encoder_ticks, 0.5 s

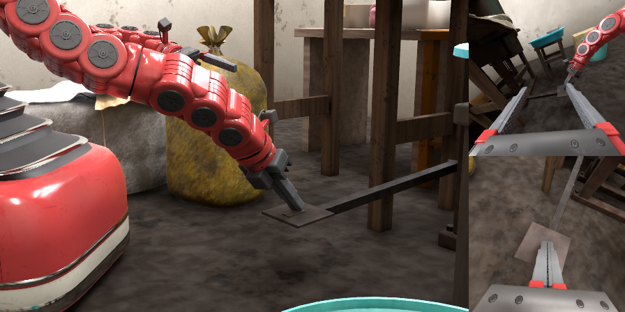R joints -35 7 12 12 58 -14 114, 610 68 154, 41 52 -74, 87 -48 15, 0. L joints 54 -3 21 25 120 -27 74, 425 267 372, 79 -58 -20, -61 -74 -28, 80. Torso joints 202. Camera 686 -1024 491, -17 96 -22, 99 17 -1
1645,2130,2189,2183,2711,1892,3344,0,2661,2014,2288,2335,3414,1735,2896,80,202

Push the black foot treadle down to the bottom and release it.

1637,2130,2189,2181,2701,1894,3354,5,2660,2014,2288,2336,3414,1736,2898,80,201
